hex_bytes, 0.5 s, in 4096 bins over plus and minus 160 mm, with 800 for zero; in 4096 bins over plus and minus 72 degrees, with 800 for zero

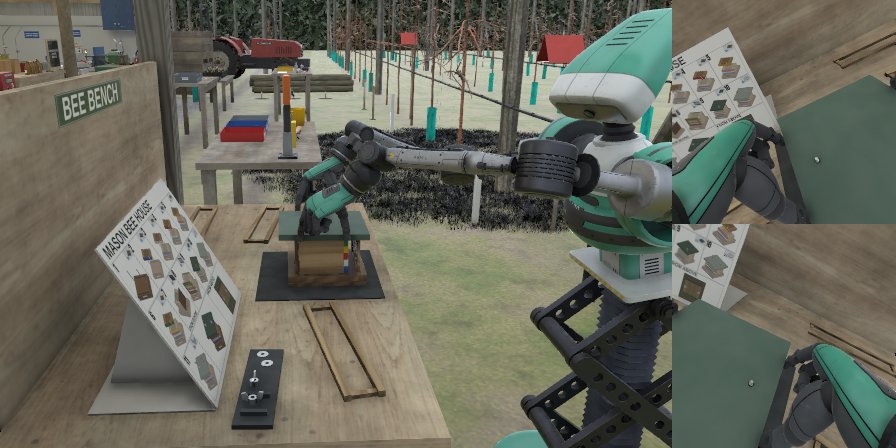R -45 423 1438, 0 97 -25, -100 -1 -4, 61, tips 15 -7 123, 20 95 127, 6 43 75, -10 40 66, -21 39 60. L -30 422 1236, -4 97 23, 99 2 13, 61, tips 15 8 124, 20 -94 127, 6 -44 74, -10 -40 66, -22 -39 60. Base. Camera 547, 0 30 95, 100 0 0

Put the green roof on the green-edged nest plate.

7F780D82D8177FF7FF60D8008008007BA8127FA8008008008008008008008008007F07FB8397E78017F66387FF7F280A7CE7E17F3800800800800800800800800800800800800
